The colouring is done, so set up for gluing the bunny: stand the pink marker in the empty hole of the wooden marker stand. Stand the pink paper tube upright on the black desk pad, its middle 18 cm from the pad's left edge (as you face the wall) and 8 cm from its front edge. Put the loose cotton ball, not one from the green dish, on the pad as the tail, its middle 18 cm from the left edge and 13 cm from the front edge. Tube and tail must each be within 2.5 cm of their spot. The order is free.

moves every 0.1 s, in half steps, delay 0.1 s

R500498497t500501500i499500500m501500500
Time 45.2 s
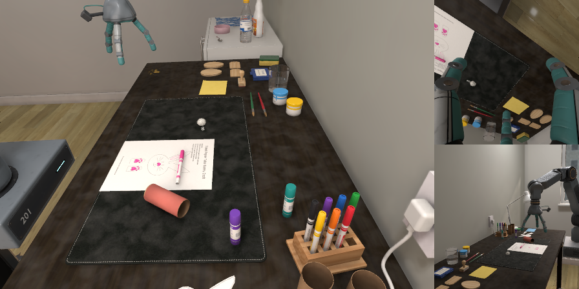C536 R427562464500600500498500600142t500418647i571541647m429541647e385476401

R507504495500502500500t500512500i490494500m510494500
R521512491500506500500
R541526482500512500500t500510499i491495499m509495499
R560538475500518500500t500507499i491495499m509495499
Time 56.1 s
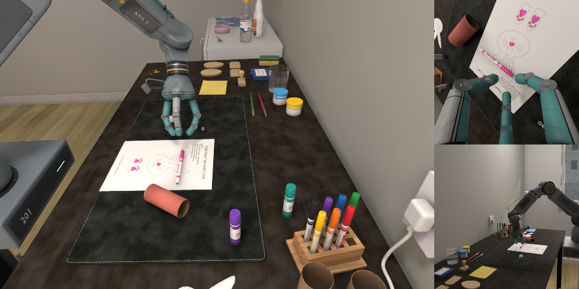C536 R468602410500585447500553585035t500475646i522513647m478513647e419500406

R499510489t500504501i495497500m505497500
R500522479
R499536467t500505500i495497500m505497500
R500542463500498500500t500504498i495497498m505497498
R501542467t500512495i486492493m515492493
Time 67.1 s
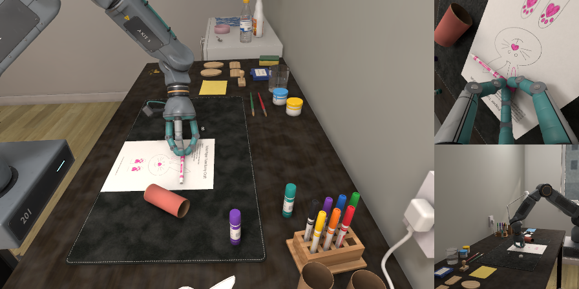C536 R469615402501585447498553585006t500491645i510504646m489505646e424504405

hold
Rt500502499
hold
hold
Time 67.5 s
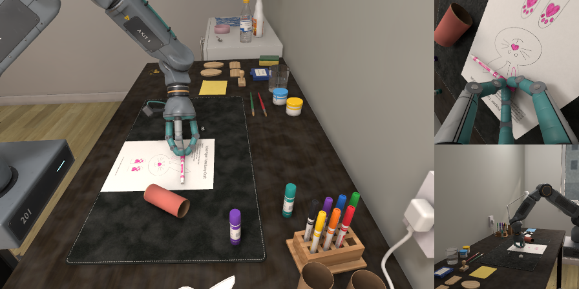C536 R469615402501585447498553585005t500491645i510504646m489505646e424504405

hold
hold
hold
R500496497
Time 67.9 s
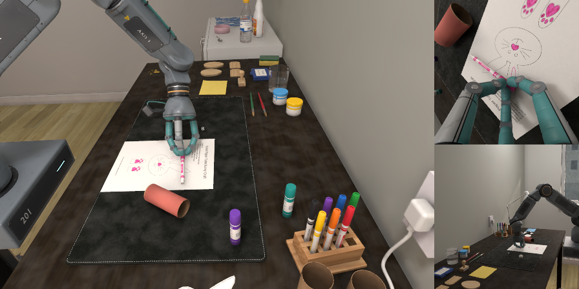C536 R469615402501585447498553585005t500491645i510503646m489505646e424504405

R500490497
R500486497t500501500i494500498m506499498
R500482497t500499500i495500498m505500498
R500484497t500499501i496500499m504500499
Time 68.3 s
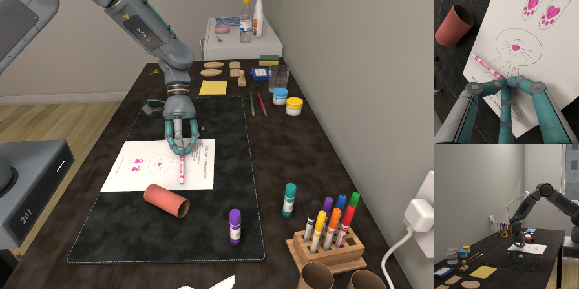C536 R469613402501585447498553585005t500492645i510504646m489504646e423503404

R498486499
R498490499
Ri495499498m504499498
Rt500501499i494499497m505499497
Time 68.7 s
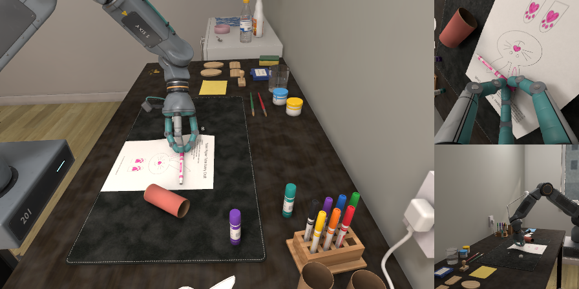C536 R469611402501585447498553585006t500491645i511504646m489505646e422502404

Rm506498497
Rt500502499i493498497m506498497
Rm507498497
Ri493498497
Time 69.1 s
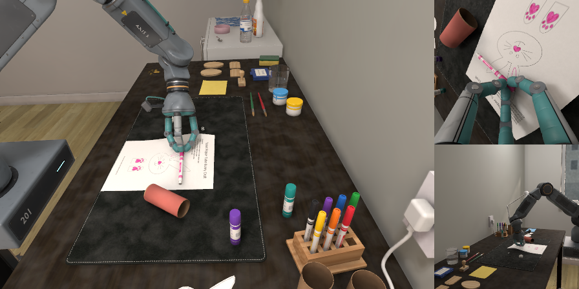C536 R469611402501585447498553585004t500492644i510504646m489504646e422502404

Ri494499497m505499498
Rt500498501i496500498m503501499
R500504500
R500510500
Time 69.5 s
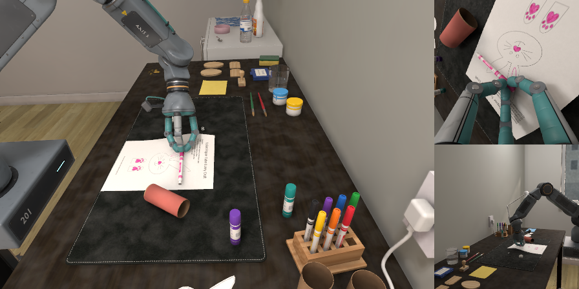C536 R469611402501585447498553585005t500491645i510504646m489504646e422502404

R500516500
R498516499m504500498
R498512499t500501500i495499498m505499498
Rm504500499
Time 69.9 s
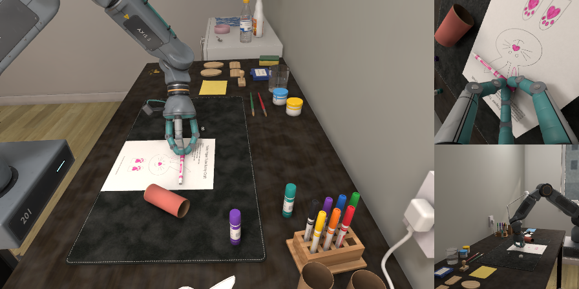C536 R469614402501585447498553585006t500491645i510504646m489504646e424504405

hold
Ri496500498
Rm505499498
Ri496499498m504499498
Ri498500499m502500499
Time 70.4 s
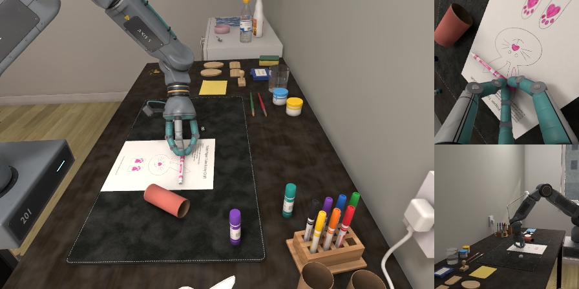C536 R469614402501585447498553585006t500491646i510504646m489504646e424504405

R500498497t500499500i501500500m499501500
Rt500497500i502501500m497502500
Rt500496500i502501500
hold
Rt500498500i501501500m500501500
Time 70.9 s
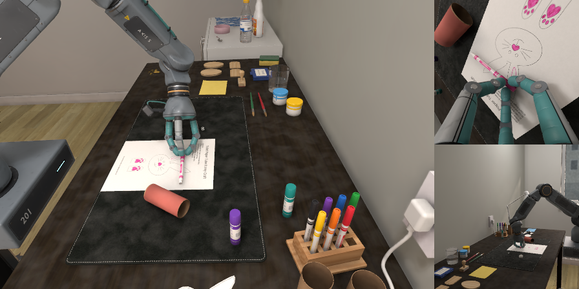C536 R469614402501585447498553585010t500488645i512505646m487506646e424504405

R498498499494498500500t500498500i501502500
R499498502489496501500t500498501m500501500
R499498502483494499500
R500500503480492499500
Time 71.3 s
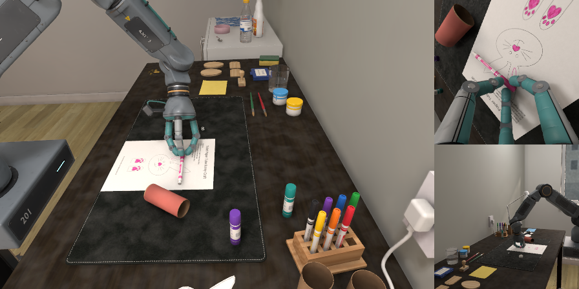C536 R469614402502583445497556583014t500486646i513506646m486507646e424505406

R499500502i500501500
hold
hold
hold
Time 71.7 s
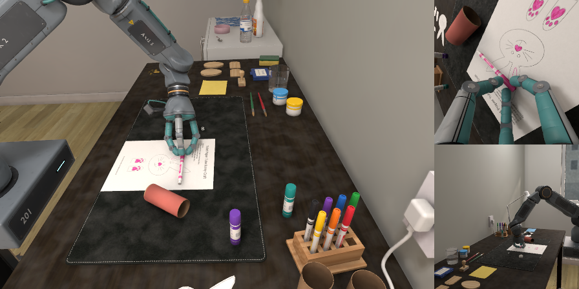C536 R469614402504578438495563578015t500485646i514507646m486507646e424508409

hold
Rt500504500i496498500m504499500
hold
hold
Rt500503499i496498498m504498498
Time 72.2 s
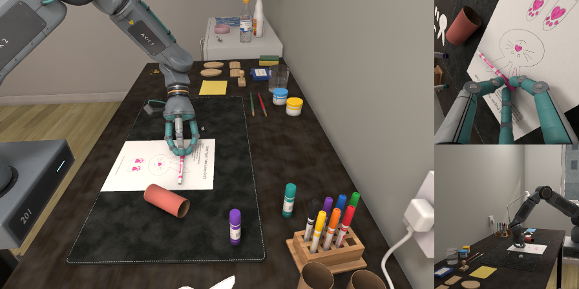C536 R469614402504578437495563578010t500488646i512506647m488506647e424508409

Rt500504498i494497497m506497497
Ri494497497m506497497
hold
hold
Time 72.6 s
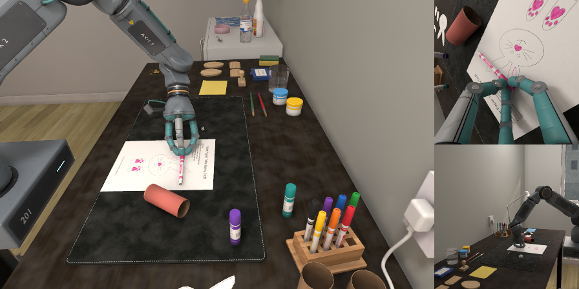C536 R469614402504578437495563578005t500492645i511504646m489505646e424508409

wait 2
R500494497503500500500
R501488496508500499500
R500482494513500500500
R500480494516500500500
R500482494514500502500
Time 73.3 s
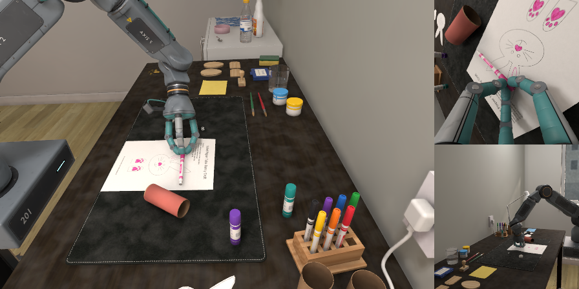C536 R469613402504581441495559581005t500492645i511504646m489504646e423504406

R500484494513500500500
hold
R500494497504500501500
hold
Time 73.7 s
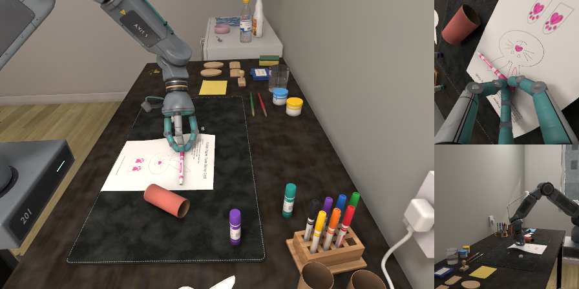C536 R469611402504585447494553584005t500492645i511504646m489504646e422501404

hold
R498498499
hold
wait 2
R498504499494500498500
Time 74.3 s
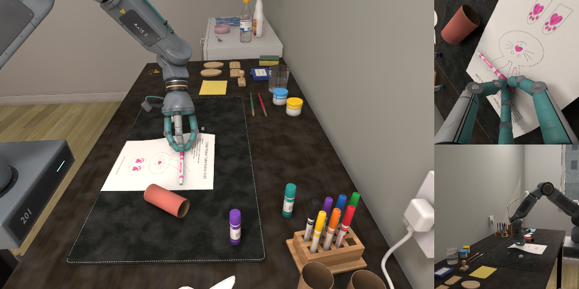C536 R469611402503585447494553585005t500492645i511504646m489504646e422501404

R499510502488500498500
R500516503486500498500
R499516504486500498500
R499510502490500499500
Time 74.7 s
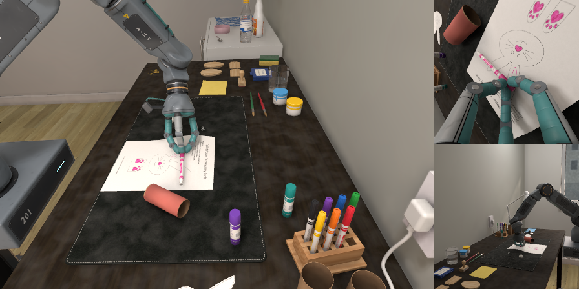C536 R469613402504581441495559581005t500492645i511504646m489504646e423505407

hold
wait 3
Rt500499500i496500498m504500498
Rt500495501i500502500m500502500
Rt500493502i502503501m498503501
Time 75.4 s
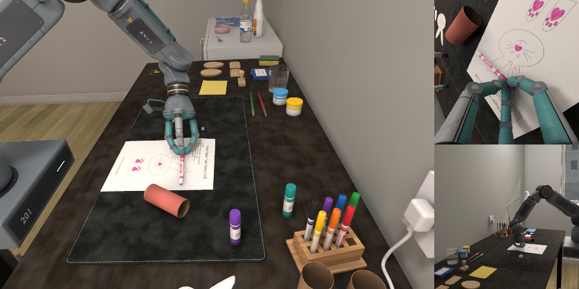C536 R469614402504579439495561579006t500491645i511504646m489505646e423506408

Ri502503501m498503501
hold
Ri501501500
hold
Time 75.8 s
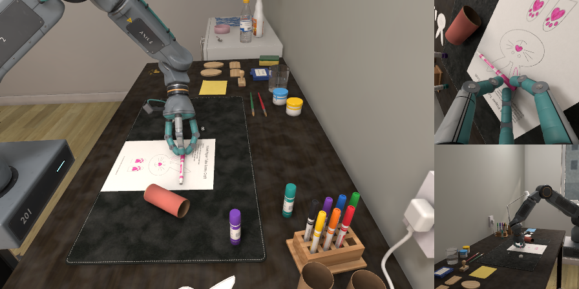C536 R469613402504579439495561579015t500485647i513508647m487508647e423506408

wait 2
R500500497503500500500
R500502497504500501500
R498502496507500501500
R498502496507500501500
hold
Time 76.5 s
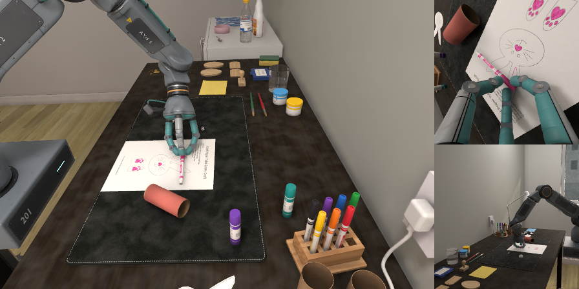C536 R469614402504581441495559580015t500485647i514508647m487508647e423506408

R500500497
hold
hold
Rt500502499i497498499m503498499
Rt500505498i494497497m506496497
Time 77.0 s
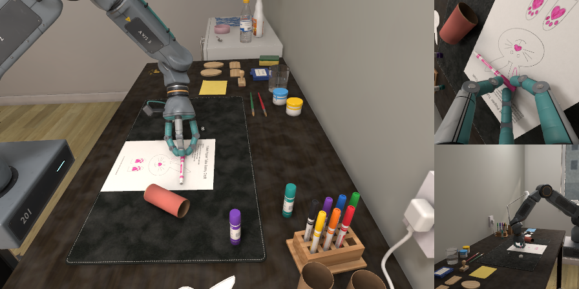C536 R469614402504582443494558582015t500485647i514508647m487508647e423505407

Ri494497497
hold
Rm505499498
hold
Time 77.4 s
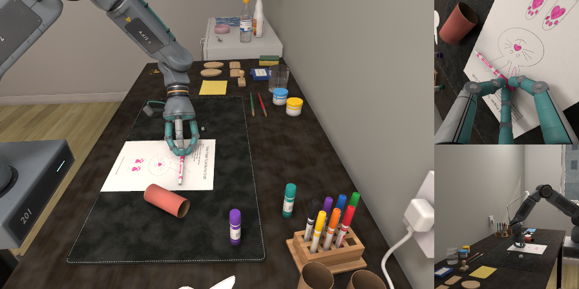C536 R469614402504582443494558582007t500490645i512505645m489505646e423505407

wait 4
Rm504500499
Rt500497501i499501500m500501500
Rt500494502i503503501m497503501
Rt500493502i504503501m496504501
Ri504503501
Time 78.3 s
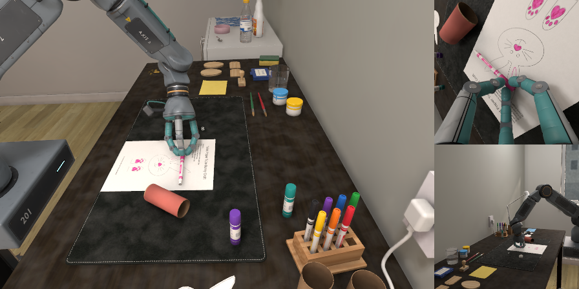C536 R469614402504582443494558582011t500487646i512506646m488506646e423505407

Rt500498500i502502500
hold
R500496497m498502500
hold
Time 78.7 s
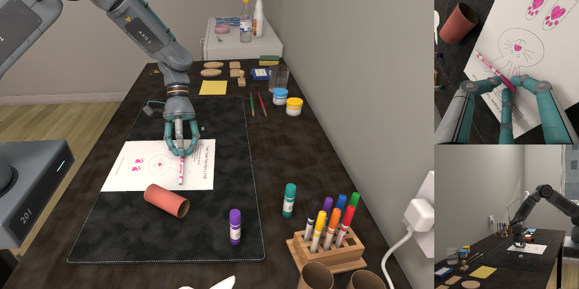C536 R469614402504582443494558582018t500483647i515508646m486508646e423505407

hold
Rm500500501
Rm501499500
hold
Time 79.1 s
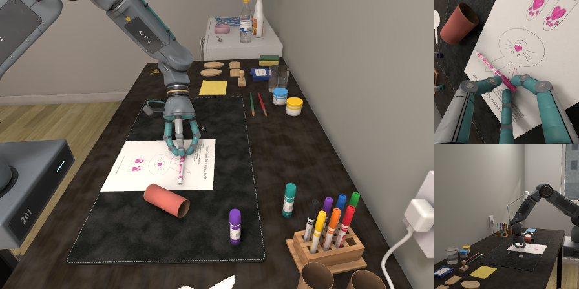C536 R469614402504582443494558582020t500483646i516509646m484509647e423505407

hold
hold
Rt500502500i499499500m502499500
Rt500505500i496498500m504497500
hold
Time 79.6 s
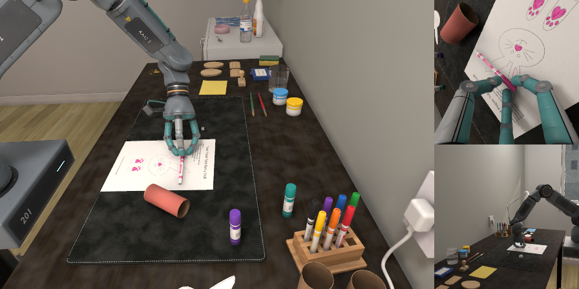C536 R469614402504582443494558582019t500483646i515509646m485509647e423505407

Rt500504500i496498500m504498500
Rt500501500i499499500m502499500
Rt500503498i496497497m505497497
Rt500503498i495497497m506497497
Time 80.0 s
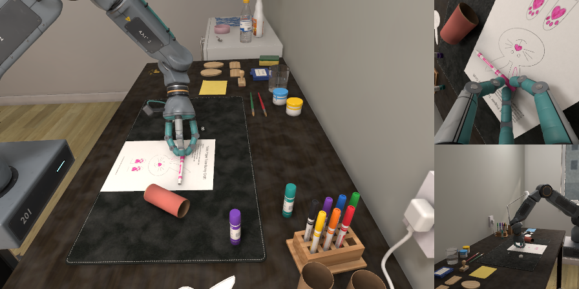C536 R469614402504582443494558582010t500488646i512507647m488506647e423505407

Rt500504499i494497498m506497497
hold
Ri495499498
hold
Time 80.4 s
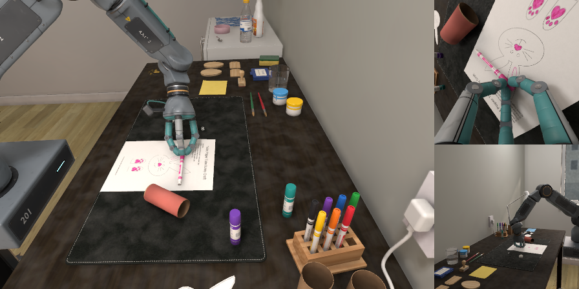C536 R469614402504582443494558582005t500492645i511505646m490504646e423505407

hold
hold
Ri497499499m504499499
Ri499500500m501500500
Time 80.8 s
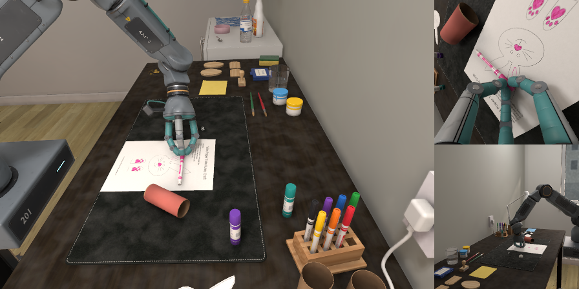C536 R469614402504582442494558582005t500492645i511505646m490504646e423505407

R498496499t500498500i501501500m499501500
Rt500496500i503502500m497502500
Rt500492501i506504500m494504500
Rt500485501i512508500m489508500
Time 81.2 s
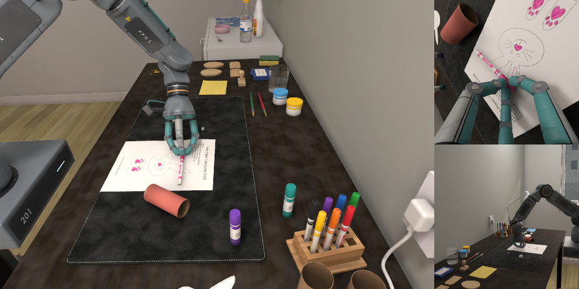C536 R469614402504582443494558582008t500490645i513506646m488505646e423505407

Rt500487501i508506500
hold
hold
hold
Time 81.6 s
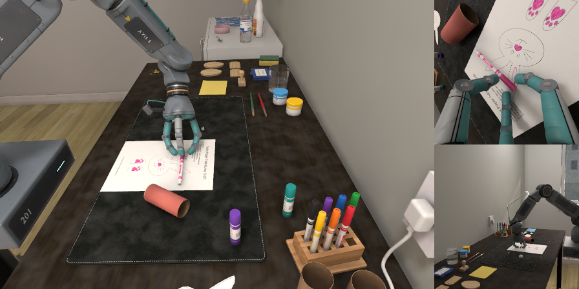C536 R469614402504582443494558582034t500475646i522512646m478512646e423505407

R500498494t500499500
R500498484i500501501m499501501
R501498474
R501498462m499502501
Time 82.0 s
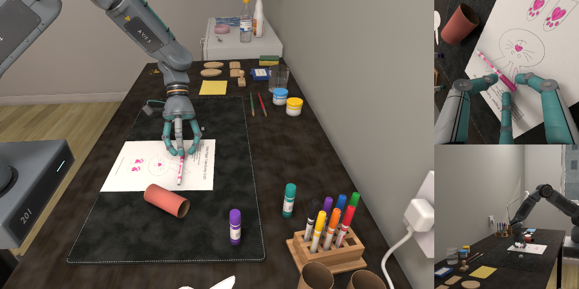C536 R469614401504582443494558582035t500474646i522513646m478512646e423505406

R500498453i501500500
R501498449
R503498450
R509498452
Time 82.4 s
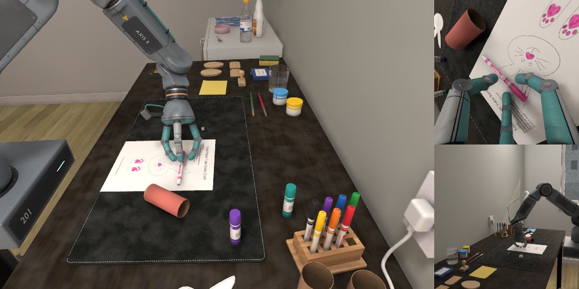C536 R470614394504582443495557582036t500474646i522513647m478513647e424502402

R516498459
R527498473
R536498488
R538498498m499500500
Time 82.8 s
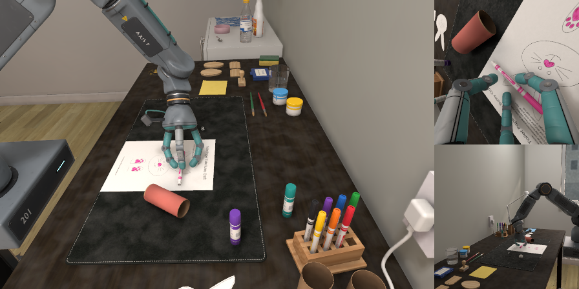C536 R472613387504582443494557582036t500474646i523513646m478513647e426502398

R534500500
R521500500
hold
hold
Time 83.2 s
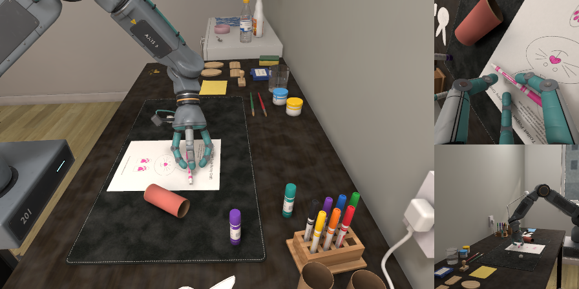C536 R478614387503582443494558582036t500474646i523513646m478513647e428505398

hold
hold
R493496484
R487492468
